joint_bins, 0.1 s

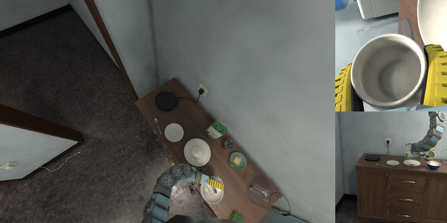R joints 51 -11 -13 25 -98 -29 20, -14 -192 155, -82 -50 -27, 19 20 -96, 84. Torso joints 516. Base. Camera 265 -33 1039, 29 -22 -93, -60 -80 0

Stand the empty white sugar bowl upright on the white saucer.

122 129 124 127 120 128 110 205 127 128 128 128
